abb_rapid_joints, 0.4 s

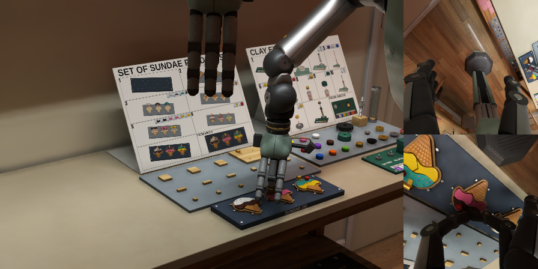R joints 35 86 -78 116 -50 -19 33, 293 -428 42, 1 4 -100, 19 98 4, 0, tips 0 -9 129, 23 97 134, 0 5 131, -23 98 133. L joints 153 32 -127 114 -72 47 -108, 449 185 507, 0 0 -100, 0 -100 0, 126, tips 0 76 145, 23 -74 147, 0 -74 147, -23 -74 147. Torso joints 811. Base. Camera 434 1120 765, 3 -93 -36, -100 -4 4
T_ROB_R: MoveAbsJ [34.8,85.7,-77.9,116.4,-49.8,-19.0,33.0], vmax, fine, tool0;
T_ROB_R: g_MoveTo 0.0;
T_ROB_R: Set_thumb [0.0,-9.4,129.3];
T_ROB_R: Set_index [23.0,97.2,133.6];
T_ROB_R: Set_middle [0.0,5.1,130.8];
T_ROB_R: Set_ring [-23.0,97.5,133.3];
T_ROB_L: MoveAbsJ [152.5,31.7,-126.8,113.7,-71.7,46.9,-107.5], vmax, fine, tool0;
T_ROB_L: g_MoveTo 126.1;
T_ROB_L: Set_thumb [0.0,75.7,144.9];
T_ROB_L: Set_index [23.0,-74.0,146.6];
T_ROB_L: Set_middle [0.0,-74.0,146.6];
T_ROB_L: Set_ring [-23.0,-74.0,146.6];
Set_torso [811.3];
Set_base [0.0,0.0,0.0];

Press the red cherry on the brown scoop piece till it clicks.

T_ROB_R: MoveAbsJ [34.5,83.6,-77.8,114.9,-49.6,-19.1,33.4], vmax, fine, tool0;
T_ROB_R: Set_thumb [0.0,-7.7,129.0];
T_ROB_R: Set_index [23.0,98.1,132.8];
T_ROB_R: Set_middle [0.0,2.9,129.9];
T_ROB_R: Set_ring [-23.0,97.4,133.1];
Set_base [0.1,0.1,0.0];
